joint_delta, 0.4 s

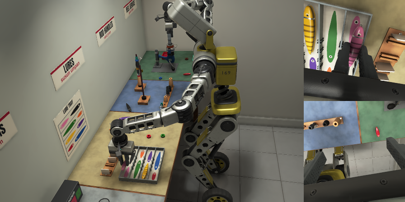R joints 8 122 24 123 -46 97 -140, 272 -298 329, 0 0 -100, 0 -100 0, 110. L joints 79 76 -87 64 -89 82 75, 416 583 63, 0 0 -100, 100 -6 0, 17. Torso joints 352. Base. Camera 41 1533 1033, 18 -82 -54, -98 -15 -10

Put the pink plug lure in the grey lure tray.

R500501501499501501500500 L496494476483514474502494 T499 B500500500
